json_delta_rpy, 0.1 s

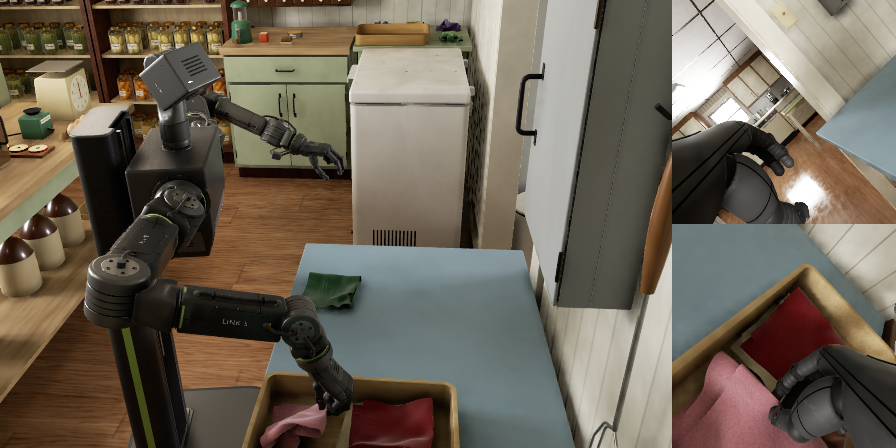R 355 -502 830, -32 5 -95, 94 -14 -32, 1, tips 13 34 103, 19 49 104, 5 48 104, -8 36 47, -18 35 43. L 406 318 927, 47 -16 -87, -82 28 -50, 34, tips 12 -16 104, 20 -62 106, 5 -63 105, -8 -34 55, -18 -33 50. Base. Camera 357 -1388 1675, 3 88 -47, 100 -5 -3

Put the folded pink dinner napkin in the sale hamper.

{"right": {"position": {"x": 5.6, "y": -0.3, "z": -4.2}, "rotation": {"roll": 0.6, "pitch": 0.4, "yaw": -0.3}, "grip": 0.00}, "left": {"grip": 0.43}}
